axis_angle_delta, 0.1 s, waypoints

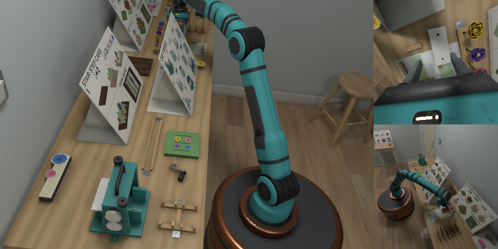R 264 -865 889, 10 20 -98, 89 -47 -1, 70. Camera 801 752 1783, -28 -69 -66, -95 30 9

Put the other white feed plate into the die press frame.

position: 0.5 -0.1 -1.0; rotation: -0.68 -0.70 -0.22 0.3
